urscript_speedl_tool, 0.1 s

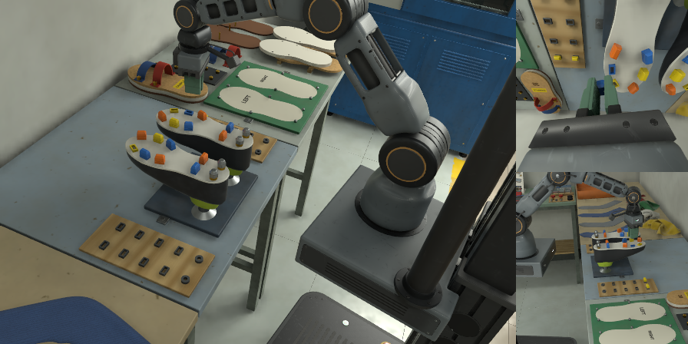R -95 613 1018, 1 100 0, -16 0 -99, 11. Base. Camera 830, 7 65 76, 99 -10 0

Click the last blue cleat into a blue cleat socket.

speedl(in_tool([-0.013, 0.040, 0.060, 0.00, 0.00, 0.11]), a=5)
rq_move(255)
set_base([0.000, 0.000, 0.00])
